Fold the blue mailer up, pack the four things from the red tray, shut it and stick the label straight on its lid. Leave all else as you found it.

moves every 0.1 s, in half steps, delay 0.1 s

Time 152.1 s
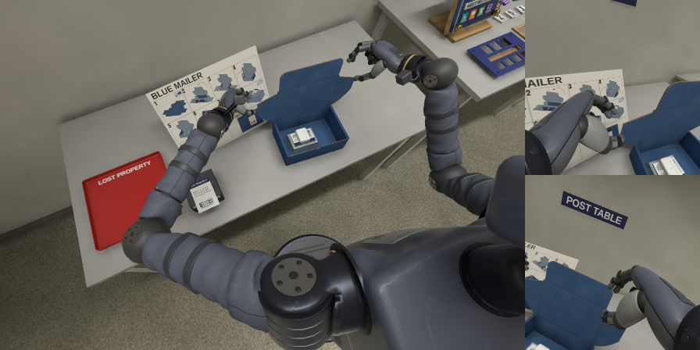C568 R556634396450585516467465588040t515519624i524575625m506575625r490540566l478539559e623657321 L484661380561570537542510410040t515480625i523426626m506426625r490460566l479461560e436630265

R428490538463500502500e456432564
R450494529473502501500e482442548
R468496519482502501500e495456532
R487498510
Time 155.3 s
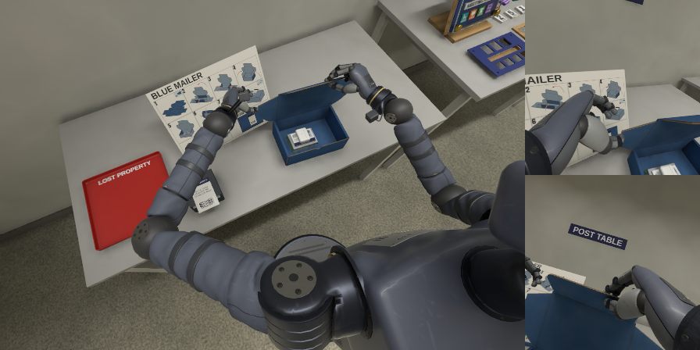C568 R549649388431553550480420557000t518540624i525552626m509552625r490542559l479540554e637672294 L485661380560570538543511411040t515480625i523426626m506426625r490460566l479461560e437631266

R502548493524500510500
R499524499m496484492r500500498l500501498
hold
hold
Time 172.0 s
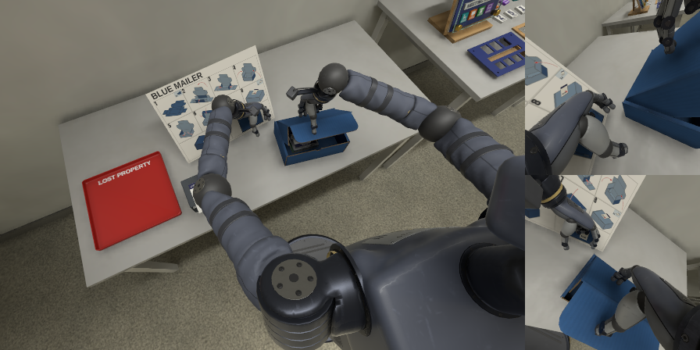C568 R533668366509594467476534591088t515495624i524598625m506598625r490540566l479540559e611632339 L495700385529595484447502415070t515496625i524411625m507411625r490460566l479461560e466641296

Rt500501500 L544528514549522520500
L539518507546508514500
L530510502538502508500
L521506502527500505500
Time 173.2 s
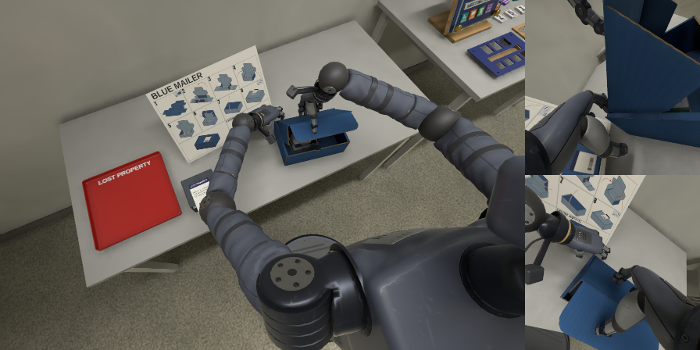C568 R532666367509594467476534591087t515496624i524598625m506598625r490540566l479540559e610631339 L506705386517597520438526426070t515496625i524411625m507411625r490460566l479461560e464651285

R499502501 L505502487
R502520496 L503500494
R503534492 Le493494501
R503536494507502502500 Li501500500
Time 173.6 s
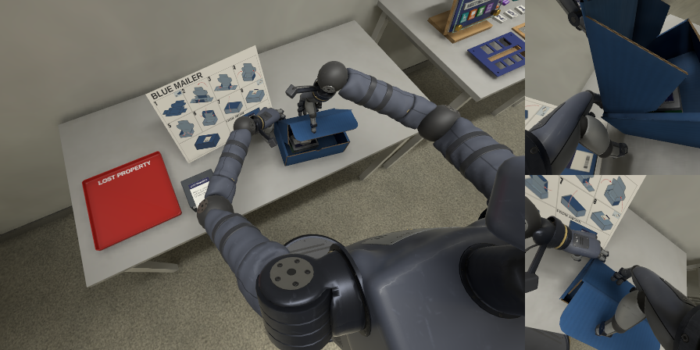C568 R532670367509594467475534591088t515495624i524598625m506598625r490540566l479540559e610632338 L506705385517596520438526426070t515496625i523411625m507411625r490460566l479461560e463651284

R503530497514502503500
R501528499520500506500
R500532500524500508500t501503501
R501540501530500508500t501504501
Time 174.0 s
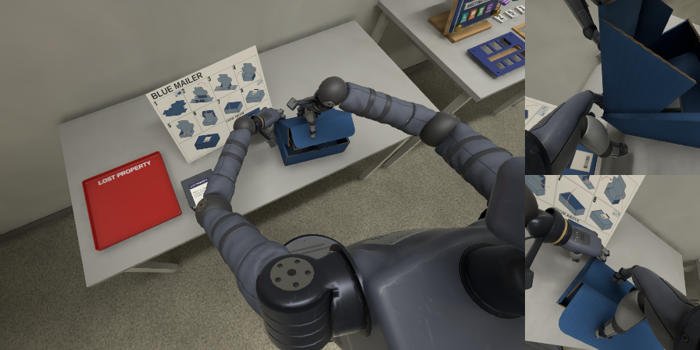C568 R532676367506598479475522594092t515491623i524598625m506598625r490540566l479540559e614637336 L506705385517596520438526426070t515496625i523410625m507411625r490460566l479461560e463651284

R501544501534500509500t501506502
R500544500531500509500t501508502 Li501501500
R499538501527500508500t501510502
R501532501522500506500t501511502
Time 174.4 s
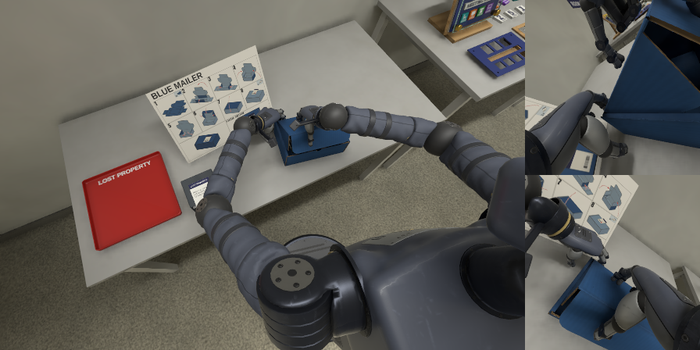C568 R532684367500600500474500597092t514490623i524598625m506598625r490540566l479540559e619643333 L506705385517596520438526426070t515496625i523411625m507411625r490460566l479461560e463651284

R501528499522500506500t501511502e517516489
R503524492522500506500t501511502
R504518490522500506500
R503510494t502510502
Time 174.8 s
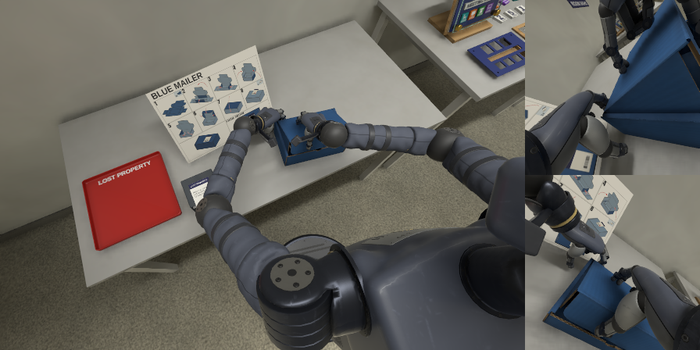C568 R533689366496599515474485595088t515495624i524598625m506598625r490540566l479540559e622646330 L506705385517596520438526426070t515496625i523411625m507411625r490460566l479461560e463651284

hold
Li502501501
hold
Rt501506501m501500500
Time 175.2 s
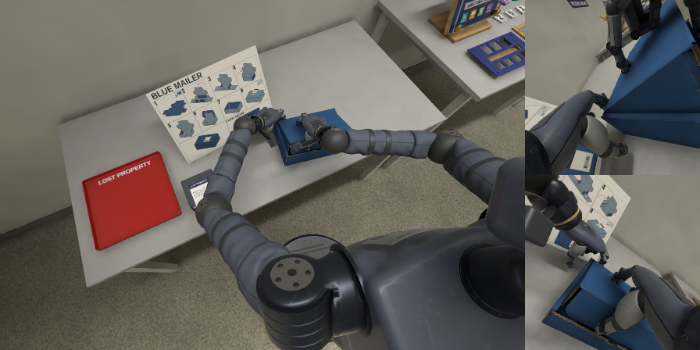C568 R533689366496599516474483595086t515497625i524599625m506598625r490540566l479540559e623647330 L506705385517596520438526426070t515496625i524410626m507411625r490460566l479461560e463651284

R500500500497500500500t501500501i500505500m501506500 L500500500t500495500i500499500m500506500
R499498490485500495500t501496500i500506500m501510501 L497498503t500493500i500498500m500507500
R497496486473502492500t501495499i500505499m500509500 L482494504t500491500i499503500m500504499r500500499l500500499
R497496489473500492500t500494498i500502499 L441480499t501482499i499510500m500506499r500500497l500500497
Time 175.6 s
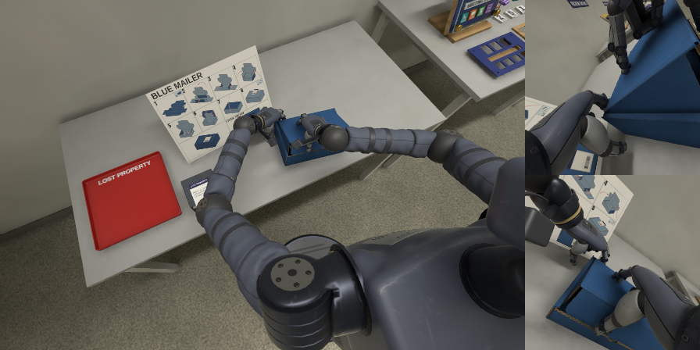C568 R533689364498600507474493596096t516494625i523606624m507608625r490540566l479540559e621646330 L505704386517597520438526426061t515489625i524409626m506417625r490460566l479461559e463650284

R499500493478500494500t499495498 L413468487500498500500t502468494i499520499m499515497
R500504494478500494500t499496499 L424456473496490498500t500502500i500498500m500500501r500500499l501500500
R499508496478500494500m500497501 L446448461492480497500t499511501i501500499m500498501r500500503l500500502
R500508497475498494500 L449434449490472496500i501500499r500500502
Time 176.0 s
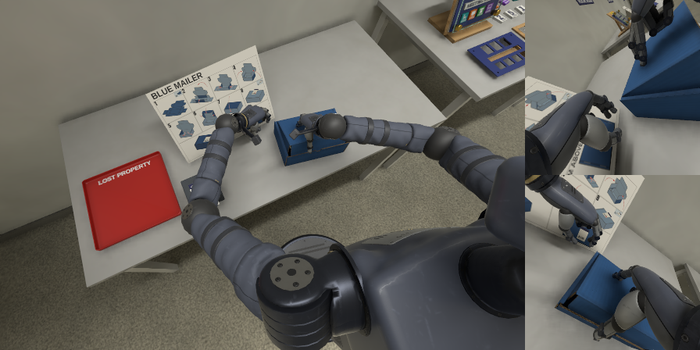C568 R532688363502600492475508596096t515488623i523606624m506611624r490540566l479540559e618644332 L490695381516597519444525421045t515479624i523417626m506421625r490460564l479461558e452646277

R500510497473498492500i501500500m501495501 L442426436493468496500r500500502
R500512497e489492505 L440430422499464496500i500502500
R500516494m501493501 L446448408506464497500
R502518493m501493502 L458470401516466499500
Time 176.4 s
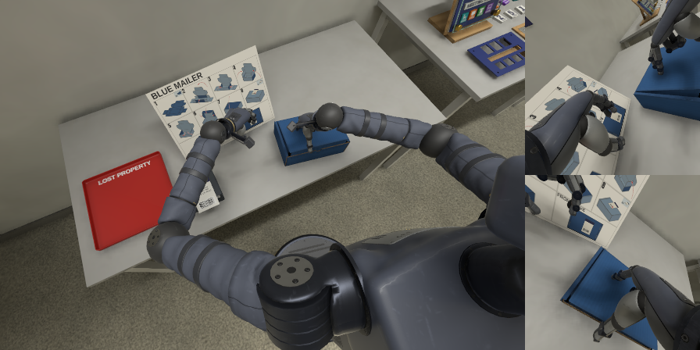C568 R533689363505598482475519595096t515488623i524603625m506610624r490540566l479540559e616643333 L477682365513597522466525409048t515484624i524422625m506421625r490460566l478461559e437638257

R503518494m501492502 L470484402524470502500
R503516497 L478492410527474502500
R501514499m500494501 L483494425523478501500
R501514499i500503499m500494501 L485498435520480500500
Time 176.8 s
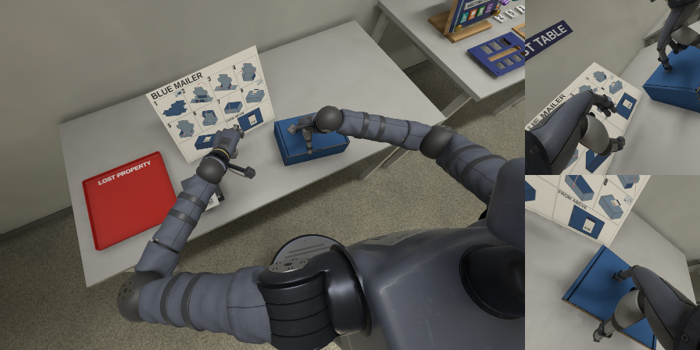C568 R533691362505598482474519595096t515488623i524603625m507606625r490540566l479540559e616644332 L471679346506591541484541410048t515484624i524422625m506421625r490460566l478461559e434635232

R501514499m500495501 L483498436520480503500
L482500432520480503500
L479500429521478502500
Rm500497502 L476500426523476503500
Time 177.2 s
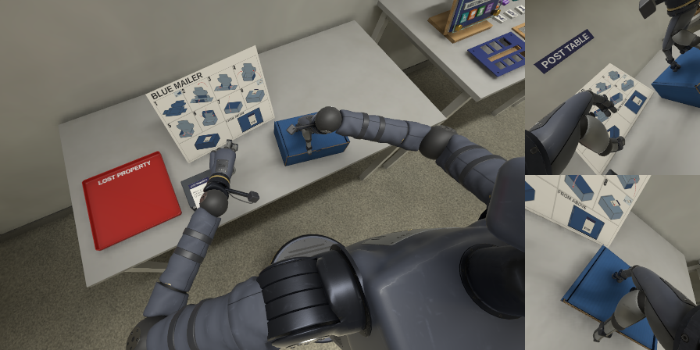C568 R532692362505598483474518595096t515488623i524605624m506605625r490540566l479540559e616644332 L468677333498584555495554416048t515484624i524422625m506421625r490460566l478461559e444643210

L474500415525474503500
Rm500498502 L471500400530470505500
L467500390532466505500
L466500389532464505500
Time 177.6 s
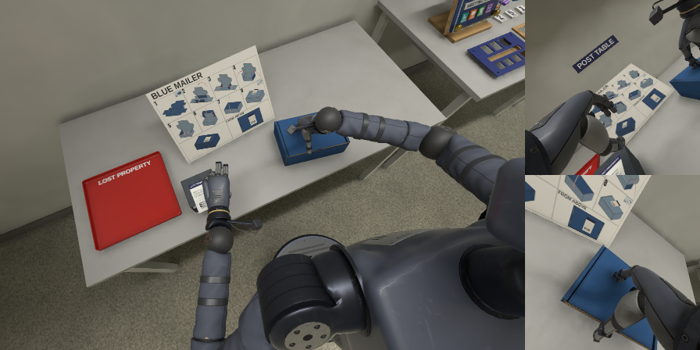C568 R532692362505598483474518595096t515488623i524605624m506605626r490540566l479540559e616644332 L461675313484570569509571430048t515484624i524422625m506421625r490460566l478461559e478653184

Rm500498501 L468500395531466504500
L475504407528470503500
Rm500498501 L480504425523474503500
L484504446518480502500
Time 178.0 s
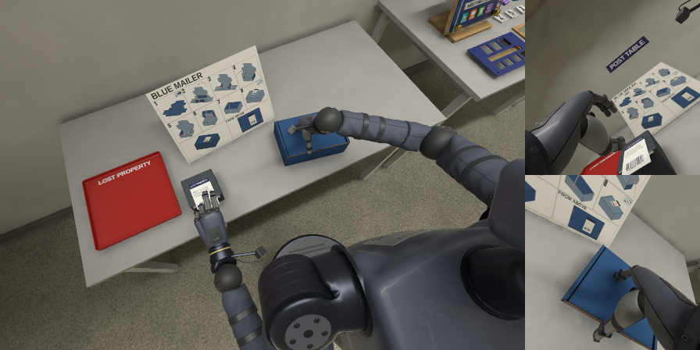C568 R532692362505598483474518595096t515488623i524605624m506605626r490540566l479540559e616644332 L455674293466554577520584449048t515484624i524422625m506421625r490460566l478461559e515654178

Rm500499501 L487502466513488502500
L492504486506494500500
L497502497
hold
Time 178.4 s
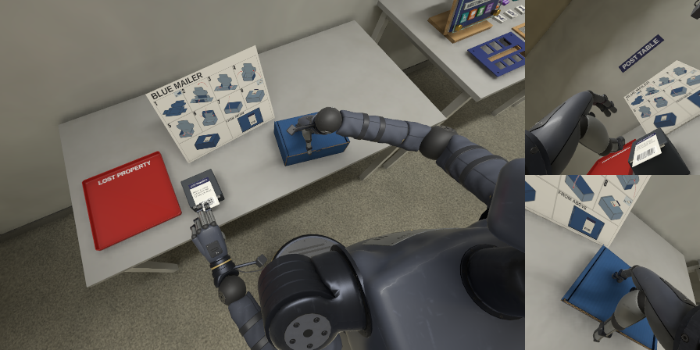C568 R532692362505598483474518595096t515488623i524605624m506605626r490540566l479540559e616644332 L453674288462550578522587455048t515484624i524422625m506421625r490460566l478461559e523654179

Rm501500501
Rm501500500
L500502503
L498502504
L498502504
Rm500500501
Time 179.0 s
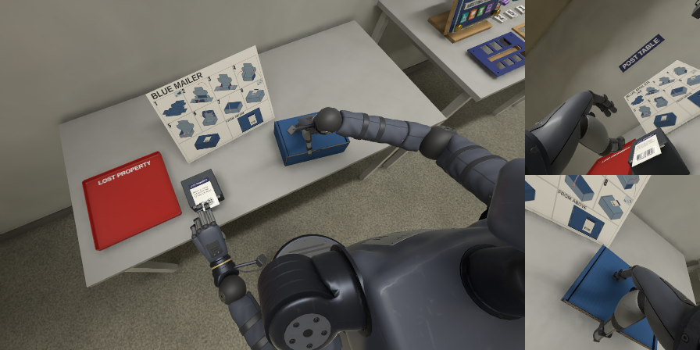C568 R532692362505598483474518595096t515488623i524605624m506606625r490540566l479540559e616644332 L453674289462550578522587455048t515484624i524422625m506421625r490460566l478461559e522654180

hold
L500500503
Rt500502501i500497501m500496501 L500502503t500498500i500502500m500502500
R503502497t500510502i500489501m500488501 L498532504t500495500i500505500m500505500e486506503
R504490499t500511501i500488500m500487500 L494570506500502500500
R507456507496490501500t500513500i500490499m500488500 L493592510t500496500i500505500m500505500
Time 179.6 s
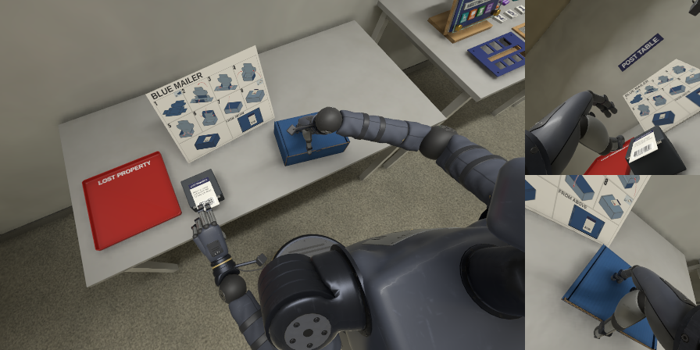C568 R533691362505598481474519595083t515496625i524594626m506596625r490540566l479540559e617644332 L453681289462550578522587455040t515481624i524426625m506425625r490460566l478461559e520656181

R515422519500476503500t500510500i500490500m500488500 L491594514t500496500i500504500m500505500
R529430530504458504500t500511500i500487500m500488500 L488578525t500496500i500504500m500505500
R540466542505442509500t500513500i500487500m500488500 L485552536t500496500i500504500m500505500
R546490551507434510500t500511500i500488500m500488500e576472505 L481528543t500496500i500504500m500505500
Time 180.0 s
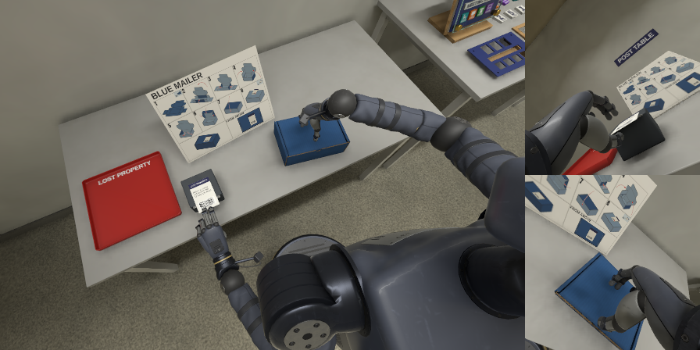C568 R538679368507599485448516584055t515511625i524580625m506581625r490540566l479540559e626638335 L450698295462549578522587456030t515476624i524431625m506431625r490460566l478461559e517664190

R547500552507432510500t500510500i500489500m500488500 L478512546t500496500i500504500m500505500
R546502551507432510500t500509500i500495500m500495500 L484502532t500496500i500504500m500505500
R547504549508432512500t500499500i500499500 Lt500495500i500504500m500505500
R546502548510434510500t500503499i500497499m500497499r500500499 Lt500495500i500504500m500505500
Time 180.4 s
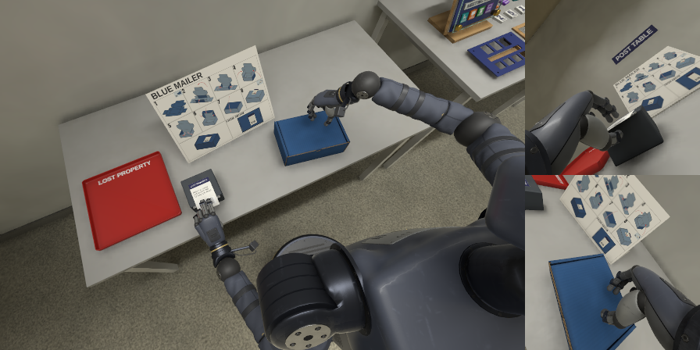C568 R548679379505600493413507549036t515521625i524571625m506572625r490540566l479540559e638633335 L447699301462550578522587455019t515471624i524436625m506438625r490460566l478461559e513667194

R541502543508438509500t500504500i500498500m500497500r500500501 Lt500496500i500504500m500505500
R533502535507448507500t500505500m500498500r500500499 L500500500t500495500i500504500m500505500
R525502529506458506500t500501500r500500501 Lt500495500i500505500m500505500
R515502516503474503500t500501500 Lt500495500i500505500m500505500
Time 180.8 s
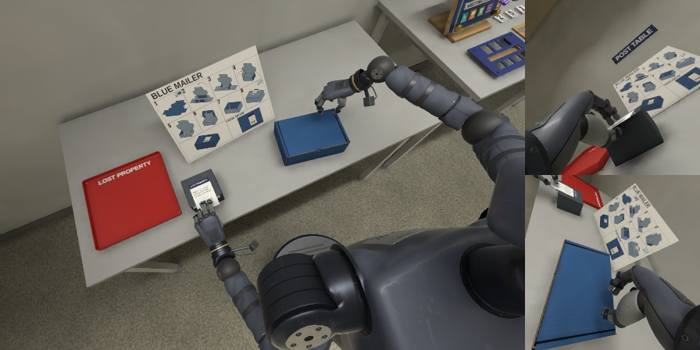C568 R555680387500600499401501513030t515524624i524569625m506569625r490540566l479540559e639632335 L447699301462550578522587455008t515465625i524441625m506444625r490460566l478461559e513667194

R506500506501490501500 Lt500495500i500505500m500505500
Lt500495500i500505500m500501500
R500500500 Lt500494499i500505500m500500499
L500500500t500497499i499501500m500503499
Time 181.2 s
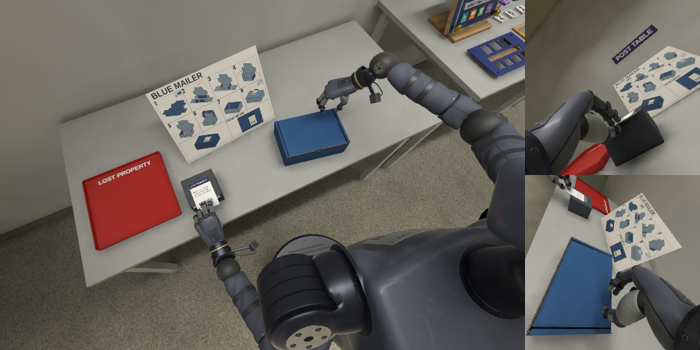C568 R556679388500600500400500509029t515525624i524569625m506569625r490540566l479540559e638632336 L447699301462550578522587455002t515462625i525446626m506445626r490460566l478461559e513667194

L500496500t500493497i498503498m500506497r500500499l501500499
L502490496t501490496i498505497m499508497r500500497l501500497
L503480492t501489496i499506497
L506466486r500500497l501500497
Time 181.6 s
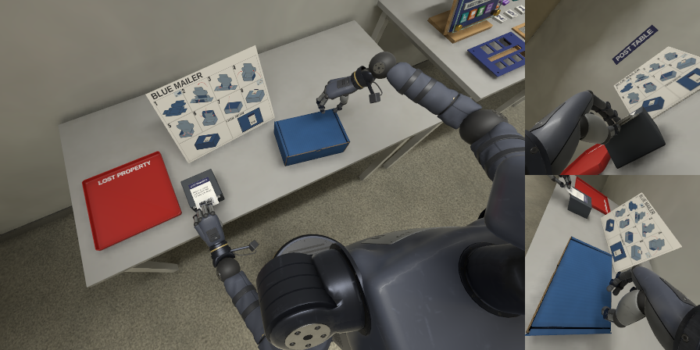C568 R556680388500600500400500509029t515525624i524569625m506569625r490540566l479540559e638632336 L447697301462550578522587455000t515459624i523447625m506448625r490460563l479461557e514666193

L507450485m500506497r500500497
L509436486l500500498
L507424485r500500497l500500498
L509418483l500500498
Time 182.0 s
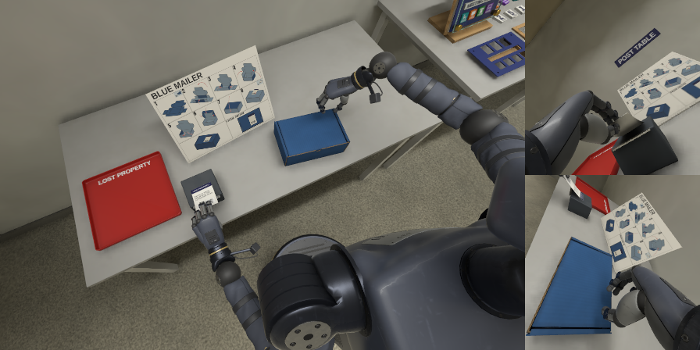C568 R556680388500600500400500509029t515525624i524569625m506569625r490540566l479540559e638632336 L449682297462550578522587455000t515459624i524448625m506448625r490460560l479460554e515661186

L509420480r500499497l500499498
L506446486
L503478494
Lr500499499l500499499
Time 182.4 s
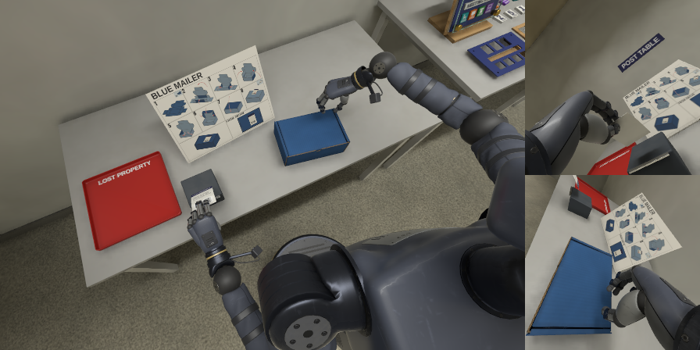C568 R556679388500600500400500509029t515525624i524569625m506569625r490540566l479540559e638632336 L450672294462550578522587455000t515459624i524448625m506448625r490459558l479460552e515656181

hold
hold
Lr499499499l500499499
hold
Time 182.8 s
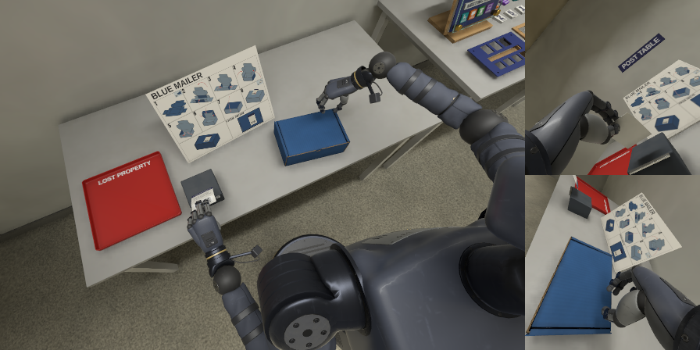C568 R556680388500600500400500509029t515525624i524569625m506569625r490540566l479540559e638632336 L450672294462550578522587455000t515459624i524448625m506448625r490458557l478458551e515656181

L500500497
hold
hold
hold
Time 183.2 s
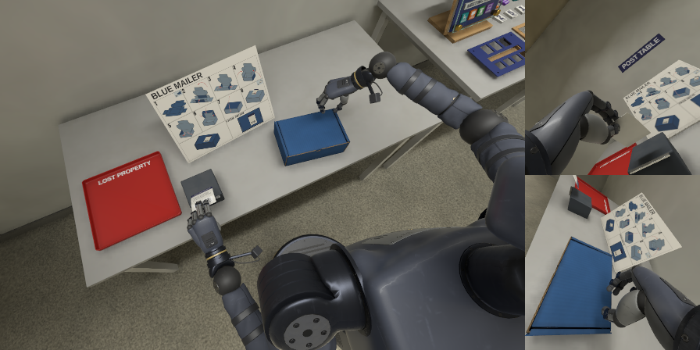C568 R556680388500600500400500509029t515525624i524569625m506569625r490540566l479540559e638632336 L450672294462550578522587455000t515459624i524448625m506448625r490458556l478458551e515656181

hold
Le486492491
Le475488485
Le469486482
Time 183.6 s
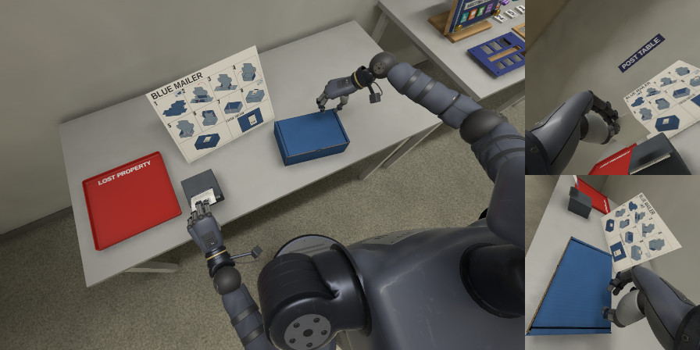C568 R556680388500600500400500509029t515525624i524569625m506569625r490540566l479540559e638632336 L450672294462550578522587455000t515459624i524448625m506448625r490458556l478458551e512655179

Le469486485
L500498500e469484485
Le466484485
Le464484485
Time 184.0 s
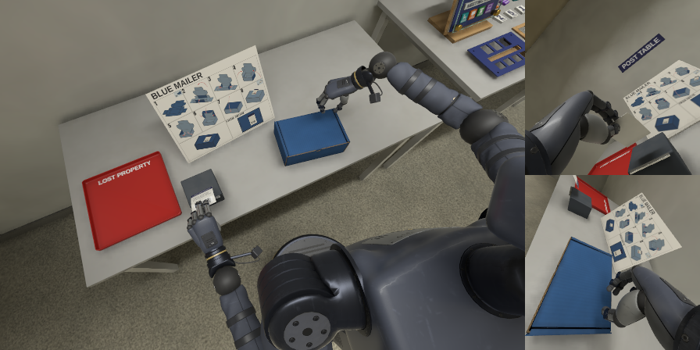C568 R556680388500600500400500509029t515525624i524569625m506569625r490540566l479540559e638632336 L450672294462550578522587455000t515459624i524448625m506448625r490458556l478458551e506652176

Le459482486
Le456478486
Le451476489
Le444472490
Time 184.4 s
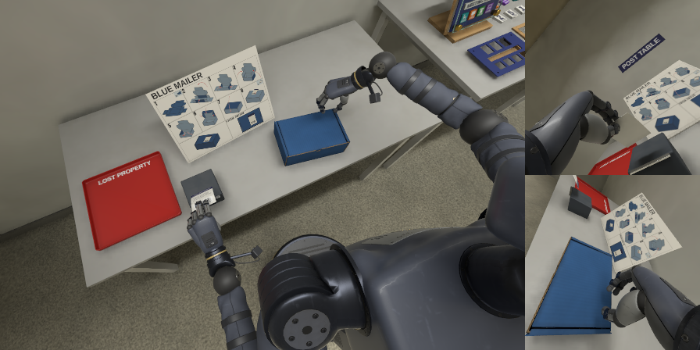C568 R556679388500600500400500509029t515525624i524569625m506569625r490540566l479540559e638632336 L450672294462550578522587455000t515459624i524448625m506448625r490458556l478458551e496647173

Le434468491
Le427464496
Le418460501
Lt500492497r500499499e411456508
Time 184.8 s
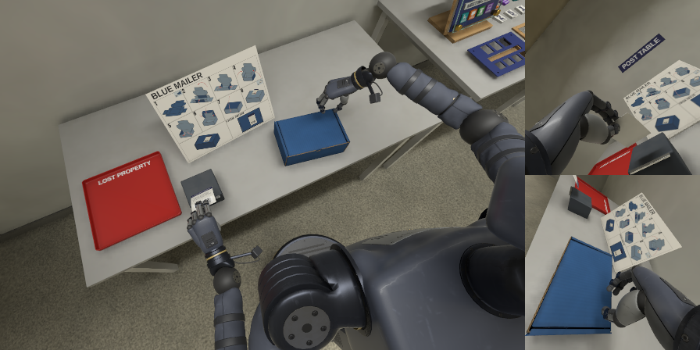C568 R556680388500600500400500509029t515525624i524569625m506569625r490540566l479540559e638632336 L450672294462550578522587455000t515459624i524448625m506448625r490458556l478458551e481640172

Le419460514
hold
hold
hold
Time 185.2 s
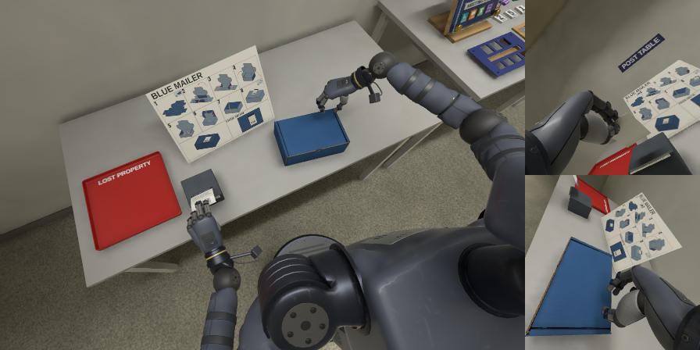C568 R556680388500600500400500509029t515525624i524569625m506569625r490540566l479540559e638632336 L450672294462550578522587455000t515459624i524448625m506448625r490457556l478458551e471634174

L504498504
L515496522497502500500e503516509
L530494543493502498500e514538517
L547492566490504498500e529564528
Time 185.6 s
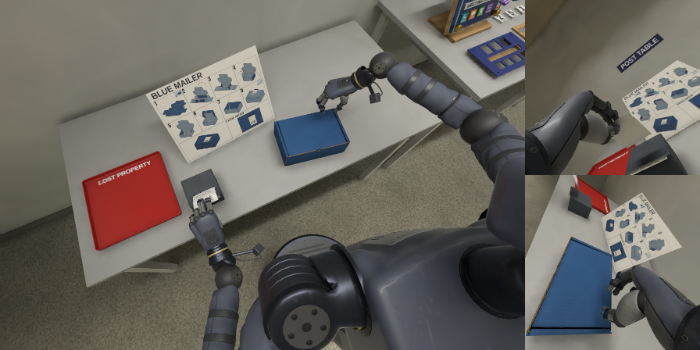C568 R556679388500600500400500509029t515525624i524569625m506569625r490540566l479540559e638632336 L453672299463552577522586453000t515459624i524448625m506448625r490457556l478458551e472638176

L558490581487506498500e534580542
L564486588487506498500e518580560
L566484589487506498500e487568576
L563486589487508498500
